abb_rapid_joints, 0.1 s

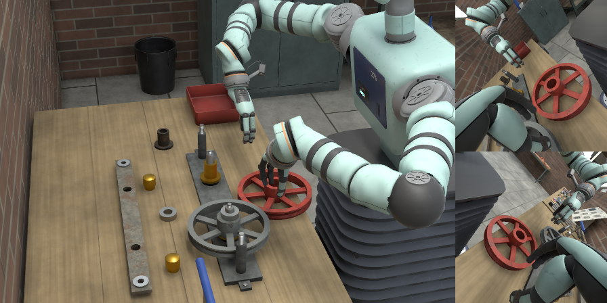R joints 66 70 -57 128 115 -65 -5, 381 -120 109, 0 1 -100, 0 100 1, 46, tips 12 10 104, 18 69 105, 3 69 105. L joints 66 79 -57 133 111 -59 3, 378 134 121, -1 1 -100, -19 98 1, 39, tips 13 -14 104, 18 -65 105, 3 -65 105. Torso joints 216. Base. Camera 731 1286 970, -18 -83 -53, -98 21 0
T_ROB_R: MoveAbsJ [66.2,69.9,-56.5,127.9,115.3,-65.3,-5.2], vmax, fine, tool0;
T_ROB_R: g_MoveTo 46.4;
T_ROB_R: Set_thumb [12.5,9.8,104.3];
T_ROB_R: Set_index [17.9,68.7,105.2];
T_ROB_R: Set_middle [3.2,68.9,105.5];
T_ROB_L: MoveAbsJ [66.1,78.9,-56.9,133.0,111.3,-59.1,2.7], vmax, fine, tool0;
T_ROB_L: g_MoveTo 38.6;
T_ROB_L: Set_thumb [12.6,-13.5,104.0];
T_ROB_L: Set_index [17.8,-64.9,105.0];
T_ROB_L: Set_middle [3.3,-64.5,105.3];
Set_torso [216.5];
Set_base [0.0,0.0,0.0];

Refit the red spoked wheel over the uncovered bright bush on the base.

T_ROB_R: MoveAbsJ [66.0,70.0,-56.4,127.6,115.6,-65.2,-5.9], vmax, fine, tool0;
T_ROB_R: g_MoveTo 46.5;
T_ROB_R: Set_thumb [12.2,9.3,104.3];
T_ROB_R: Set_index [17.9,68.8,105.2];
T_ROB_R: Set_middle [3.2,69.2,105.4];
T_ROB_L: MoveAbsJ [66.3,78.5,-57.1,132.7,111.2,-59.3,3.1], vmax, fine, tool0;
T_ROB_L: g_MoveTo 38.8;
T_ROB_L: Set_thumb [12.5,-13.4,104.0];
Set_base [-24.9,28.0,0.1];
